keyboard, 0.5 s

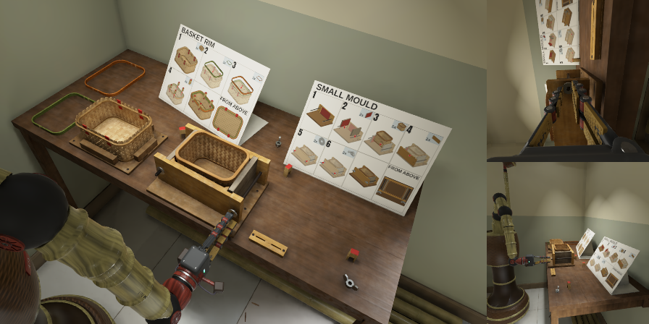R 6 813 497, 50 -1 87, 0 100 1, 19. Base. Camera 869, 5 75 66, 100 -6 0

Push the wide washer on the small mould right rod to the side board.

> d11 w20
